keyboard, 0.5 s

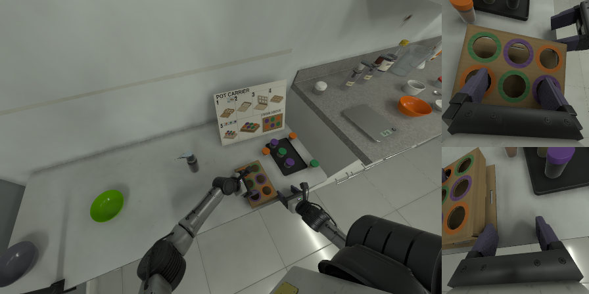R 321 764 217, -28 59 76, 94 1 34, 70. L 141 743 256, 75 61 27, 34 0 -94, 94. Base. Camera 788, 0 85 53, 100 0 0

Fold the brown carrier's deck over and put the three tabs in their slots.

L> d1 f2
